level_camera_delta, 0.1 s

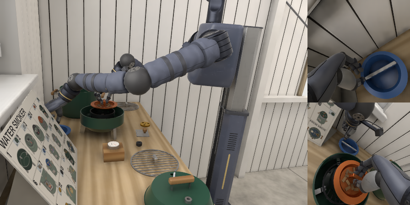R -213 339 1051, -1 100 0, -98 -1 -22, 7, tips 15 35 124, 24 56 125, 6 57 125, -10 42 56, -22 42 51. L -400 418 891, 0 100 0, 94 0 35, 13, tips 15 -33 124, 23 -61 126, 6 -61 125, -10 -40 66, -22 -39 59. Base. Camera 1251, 3 30 95, 100 -8 0

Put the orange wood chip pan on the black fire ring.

R495506492499500501493t501518493i498491497m500492496r500500500l501500500 L500499500500500500501t500500500i500500500r500500499l500500499 B500500500
